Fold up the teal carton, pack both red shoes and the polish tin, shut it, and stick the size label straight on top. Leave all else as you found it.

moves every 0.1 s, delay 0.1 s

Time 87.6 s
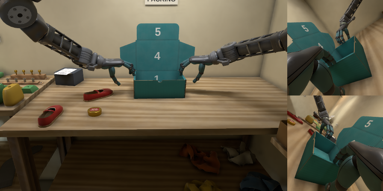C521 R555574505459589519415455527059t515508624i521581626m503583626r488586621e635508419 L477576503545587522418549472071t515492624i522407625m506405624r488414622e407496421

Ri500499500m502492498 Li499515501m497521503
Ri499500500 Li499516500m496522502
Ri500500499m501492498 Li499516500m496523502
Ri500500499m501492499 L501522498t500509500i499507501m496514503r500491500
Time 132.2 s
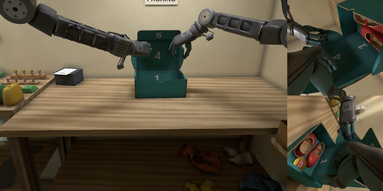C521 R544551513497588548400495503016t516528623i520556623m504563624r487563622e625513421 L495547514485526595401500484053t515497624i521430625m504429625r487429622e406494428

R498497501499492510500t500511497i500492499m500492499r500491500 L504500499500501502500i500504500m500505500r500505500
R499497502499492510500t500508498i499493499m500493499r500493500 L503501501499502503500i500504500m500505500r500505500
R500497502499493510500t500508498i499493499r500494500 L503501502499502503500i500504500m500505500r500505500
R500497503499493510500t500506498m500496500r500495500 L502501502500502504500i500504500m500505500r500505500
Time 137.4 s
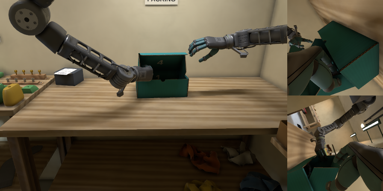C521 R561546506437572531423449462061t515509624i521584625m504585625r487586621e638506424 L498568501488505599401488489000t515470623i521457623m505457623r487453622e415503425

R468495533483506490500
R463514517486505492500
R468524502490504495500
R479523494494503497500 Li498514493
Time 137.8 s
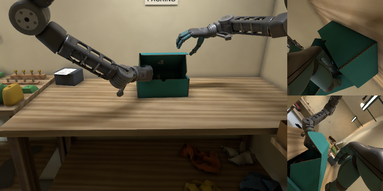C521 R548546518450585517414453480062t515508625i521585625m504586625r487586621e630508438 L498568501488505599401488489000t515470623i521457623m505457624r487453622e415503425

R491519489
R498515488
R500508492500500500500
hold
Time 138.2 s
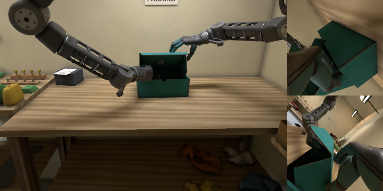C521 R544554514451586515413454484063t515508625i520586625m504586625r487586621e629510436 L498568501488505599401488489000t515471623i520458623m505457624r487453622e415502425

R500501499 Lt503486496i498512494m500499501
Ri501500501 Lt503484495i498513493
Lt502488497i499510495m499500500
Rt500500499 Lt500496499i499503498m500501499
R500501499i502500500 Lt500501500i500499500m500499499r500499500
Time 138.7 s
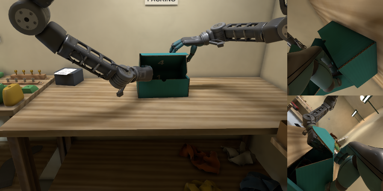C521 R544554514451586515413453484063t515508625i520586626m504586625r487586621e629510436 L498568501488505599401488489000t516471624i520457623m504457624r487453622e415503425

Lt500503500i501497501m501497500r500496500
Lt500505500i500496501m500495500r500494500
Rt500500501 Lt499515500i500474502m500476502r500475502
Ri501499500 Lt499524500i500468502m500466502r499466501
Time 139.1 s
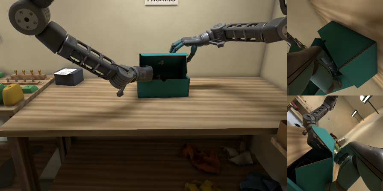C521 R545554514451586515413453484063t515508624i521586626m504586625r487586621e629510436 L498568501488505599401488489015t515478624i520449625m505448624r487443623e415503425

Lt500516500i500475501m500472501r500474499
Lt500504500i500484500m500485500r501488498
Lt500495501m499494500
hold
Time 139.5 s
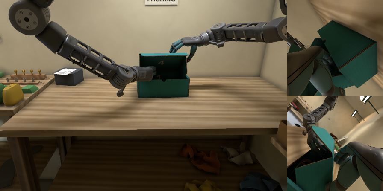C521 R544554514451586515413453484063t515508625i521586625m504586625r487586621e629510436 L498568501488505599401488489056t515491624i520420626m504420625r488417622e415503425

L500499498t500497500
L500498495
L500498493
L500498491
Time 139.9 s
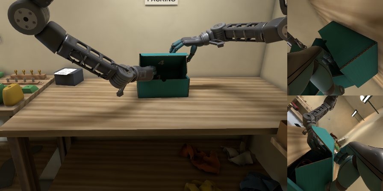C521 R544554514451586515413453484063t515508625i521586625m504586625r487586621e629510436 L498567499488505599401488489055t515488624i521419626m504418626r488417622e414502425

L500497482
L497496472500502500500
L482496462502508499500
Ri500498500 L465496459504516499500
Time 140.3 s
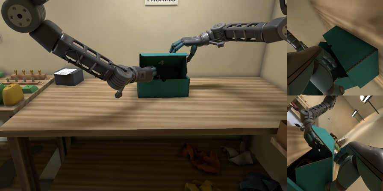C521 R545554514451586515413453484063t515508625i521586625m504586625r487586621e629510436 L495566488493505600401489494055t515488624i520419626m504418626r488417622e409498421

L451496460505522498500
L448494466504525496500
L458486478499522489500
L473476492493516481500
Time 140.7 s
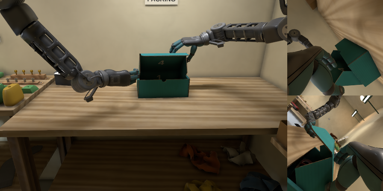C521 R544554514451586515413453484063t515507625i521585625m504586625r487586621e629510436 L477562474526500597403496526055t515488624i520419626m504418626r488417622e396481425

Rt500501499 L492468507487509475500
L505464517483503473500
L511463521481500472500
L512464522480499472500
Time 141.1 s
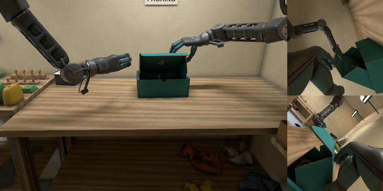C521 R544554514451586515413453484062t515508624i521585625m504586625r487586621e629510436 L478548479535511593412539529055t515488624i520419626m504418626r488417622e393474428

L512464522480499473500
L513464522480499473500
Rt500500501 L513464521480499473500
L513465521480499473500
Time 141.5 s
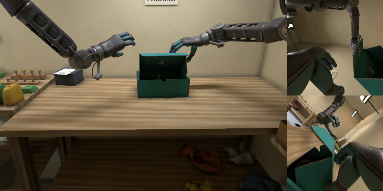C521 R544554514451586515413453484063t515508624i521585625m504586625r487586621e629510436 L483533488541523588435576510055t515488624i520419626m504418626r488417622e392471429

L515468520479496475500
L519473519477492478500
L525481515475488484500
L530488512473485489500
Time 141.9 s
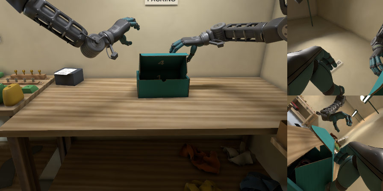C521 R544554514451586515413454484063t515507625i521585625m504586625r487586621e629510436 L491522496542539582463590476055t515488624i520419626m504418626r488417622e392472430

L532494509472484494500e512522507
Rt500501499 L533500506472483498500e518531511
L533504505472482501500e527540515
Rt500502499i501500500 L533507504472482502500
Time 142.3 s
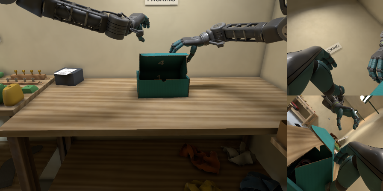C521 R544554514451586515413454484063t515508624i521585625m504586625r487586621e629510436 L504522499525568568479573435055t515488624i520419626m504418626r488417622e400484435

L531508504471483502500
L530510503471483502500
Ri500499500 L530510503472482502500e561543523
Rt499501501 L528510502474484502500e561535521
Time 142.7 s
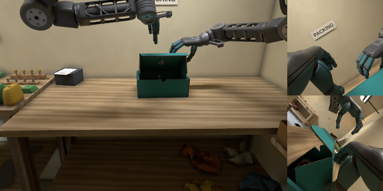C521 R544554514451586515413454484062t515508624i521585625m504586625r487586621e629510436 L517527499509592539499539408055t515488624i520419626m504418626r488417622e422504443

L517506501483490501500e540519513
Rt500500501 L505502499
L499500499
L499500500500500500500
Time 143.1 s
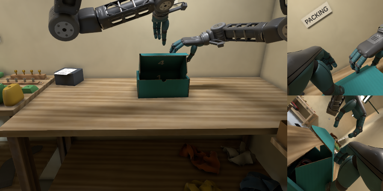C521 R544554514451586515413454484062t515508625i521585625m504586625r487586621e629510436 L521529498505597525507525403055t515488624i520419626m504418626r488417622e432509446

hold
Ri500501500
Rt500500499 L500502499
L503510498
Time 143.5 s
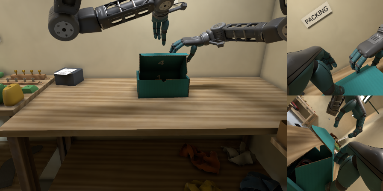C521 R545554514451586515413454484062t515508625i521585625m504586625r487586621e629510436 L521529498505597525507524403055t515488624i520419626m504418626r488417622e432509446

L505520496499501500500
L506524495498501500500
R500499502 L505523495498501500500
R503496510500501500500t500500501 L504518497
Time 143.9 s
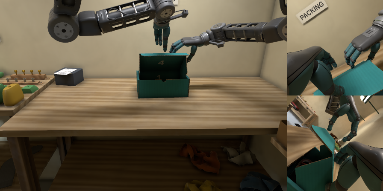C521 R545554514451586515413454484063t515508624i521586625m504586625r487586621e629510436 L523538496505597523506522403055t515488624i520419626m504418626r488417622e433510443

R504496521 L501513498499500500500
R498512533 L501508499
R489530540 L500505500499500500500
R483540541 L499503500
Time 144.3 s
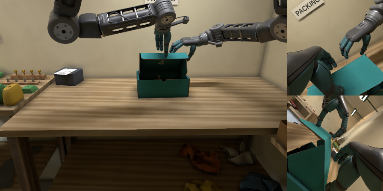C521 R544559527451586515413453485063t515508625i521586625m504586625r487586621e621511446 L524542496505597522506521402054t515488624i520419626m504418626r488417622e433511442

R483541541500501499500 L499502500
R486536535 L500502500
R488530527 L500502500
R490526521 L500502500
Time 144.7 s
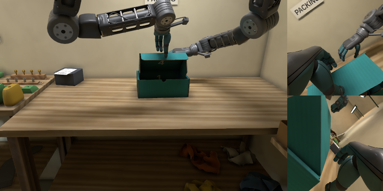C521 R537574541451586515413453485063t515508625i521586625m504586625r487586621e603508463 L523543496505598521506521402055t515488624i520419626m504418626r488417622e433511442

R484520509 L500502500e499499503
R477514494 L500503500e499499503
R478510483 L500503499
R483506482 L500503499
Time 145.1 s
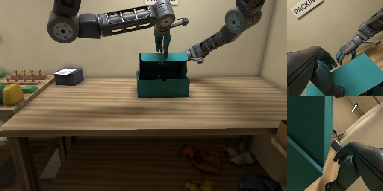C521 R529580541452586515413453485063t515508625i521586625m504586625r487586621e595507466 L523544496505598521506521402054t515488624i520419626m504418626r488417622e433510443

R491504485 L500508503499500500500t500501501
R497503488 L500515506498500500500
R500501492 L500519508498500500500
L499519509498500499500t500501500r500502500
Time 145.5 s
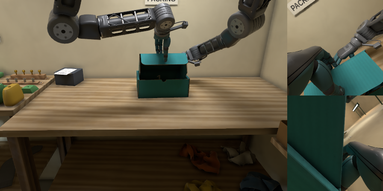C521 R526581536452586515412454485063t514508625i521586625m504586625r487586621e596510461 L523549498505598519506519402058t515491625i520418626m504418626r488417622e433511443

R500501499 L499517511t501492499i500504499m500503499r500507500
Rt501500499 L499515512r500506500
L499514510502500500500i500503500
L499515506505500501500r500501500
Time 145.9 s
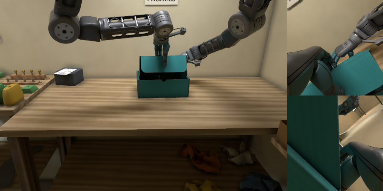C521 R526581536452587515412454485062t515509624i521586625m504586625r487586621e596510462 L523555502506598519506519402056t515491624i520421625m504420625r488422622e433511443

L500517500508500501500t500492500e501501497
L500517496510499501500e501502494
L500517492513500500500e502503490
Ri500499500 L501517490515500501500t500494500m500500501e503505489
